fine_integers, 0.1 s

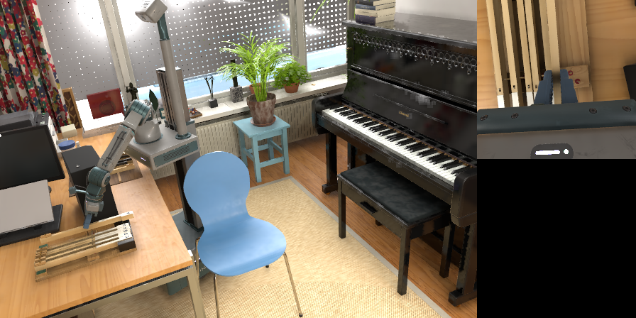R 606 429 102, 44 -15 -88, -33 -94 0, 10. Base. Camera 939 2020 1039, -53 -73 -44, -77 63 -12
60616,42860,10246,29308,-5017,7278,1050,0,0,0

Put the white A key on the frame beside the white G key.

60551,42879,10307,29308,-5014,7294,50,3145,7,45
